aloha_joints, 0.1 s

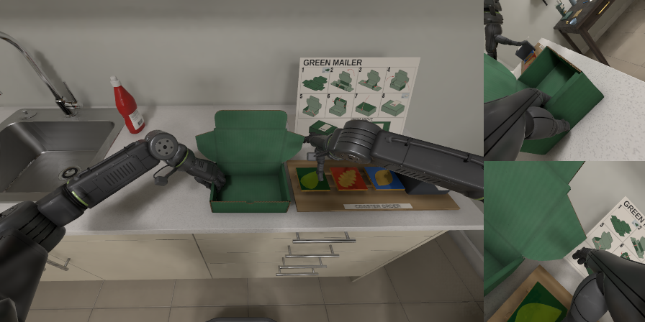R joints 76 59 -84 119 46 -66 63, 528 -203 1012, 5 0 -100, 100 7 5, 81, tips 12 -31 89, 18 110 90, 3 111 91, -11 111 87, -26 104 71. L joints 51 41 -59 97 87 -68 -49, 484 102 935, 5 0 -100, 3 100 0, 4, tips 12 -49 101, 18 -66 106, 4 -66 104, -10 -66 101, -23 -67 92. Torso joints 780. Base. Head 0 48. Camera 131 2 1449, 67 0 -74, 0 -100 0
[0.893, 0.718, -1.034, 1.701, 1.527, -1.191, -0.863, 0.05, 0.012, -0.049, 0.101, 0.018, -0.066, 0.106, 0.004, -0.066, 0.104, -0.010, -0.066, 0.101, -0.023, -0.067, 0.092, 1.330, 1.038, -1.473, 2.069, 0.799, -1.157, 1.099, 1.00, 0.012, -0.031, 0.089, 0.018, 0.110, 0.090, 0.003, 0.111, 0.091, -0.011, 0.111, 0.087, -0.026, 0.104, 0.071, 0.780, 0.000, 0.000, 0.000, 0.000, 0.833]

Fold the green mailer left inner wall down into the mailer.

[0.893, 0.720, -1.034, 1.704, 1.527, -1.191, -0.863, 0.00, 0.013, -0.069, 0.089, 0.017, -0.047, 0.102, 0.004, -0.060, 0.102, -0.009, -0.062, 0.101, -0.023, -0.067, 0.092, 1.330, 1.036, -1.472, 2.075, 0.791, -1.167, 1.111, 1.00, 0.012, -0.031, 0.089, 0.018, 0.110, 0.090, 0.003, 0.111, 0.091, -0.011, 0.111, 0.087, -0.026, 0.105, 0.070, 0.780, 0.000, 0.000, 0.000, 0.000, 0.832]
